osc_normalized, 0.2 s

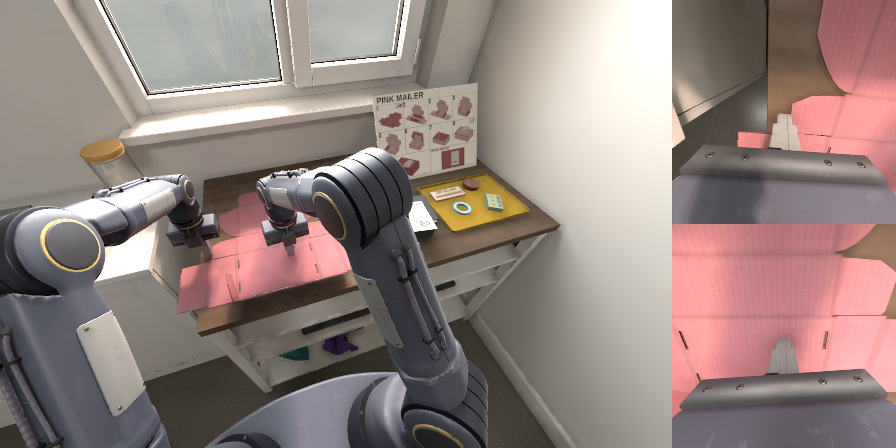R 503 -36 775, 0 0 -100, 6 -100 0, 0. L 570 186 774, 0 1 -100, -1 -100 -1, 0. Base. Head -18 47. Camera 47 -23 1356, 65 -21 -73, -31 -95 0

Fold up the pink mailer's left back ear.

[0.000, 0.000, 0.000, 0.000, 0.000, 0.000, 1.00, -0.001, -0.015, 0.069, 0.000, 0.000, 0.000, 0.99, 0.000, 0.000, 0.000, 0.000, 0.000]
